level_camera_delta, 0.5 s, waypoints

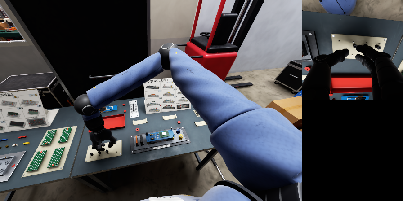R -282 687 313, -5 100 -1, -98 -5 -21, 18, tips 0 -21 176, 15 19 178, -15 19 178. Base. Head -12 43. Camera 772, 0 68 73, 100 0 0

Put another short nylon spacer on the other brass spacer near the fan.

R494514497501502501501t500500500i500500500m500501500 B500500500 E499500
